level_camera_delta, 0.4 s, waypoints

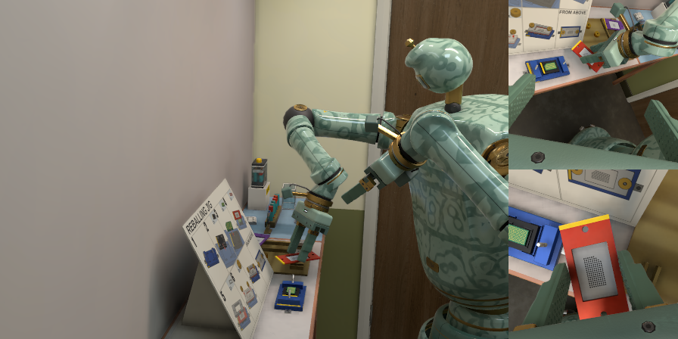R 116 522 1365, -36 92 -14, -37 0 93, 49. L 229 282 1136, -40 60 69, 65 -34 68, 110. Camera 1307, 0 22 98, 100 -2 0

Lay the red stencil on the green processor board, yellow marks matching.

R491500455499435500496 L500500500
